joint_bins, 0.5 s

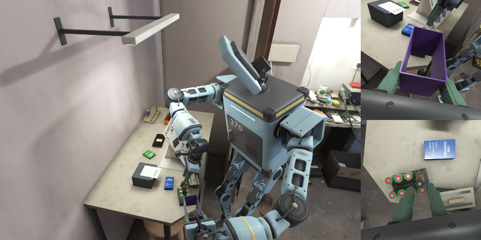R joints 111 10 -113 103 73 -74 119, 441 -17 114, 30 -10 -95, -36 -93 -2, 26. L joints 81 38 -73 55 -46 87 -100, 530 207 143, -27 -82 -50, -95 32 -1, 59. Torso joints 488. Base. Camera 833 641 973, -40 -73 -55, -87 49 -1

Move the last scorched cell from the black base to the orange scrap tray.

117 127 123 116 119 135 123 53 128 128 128 128 128 128 128 116 128 128 128 128
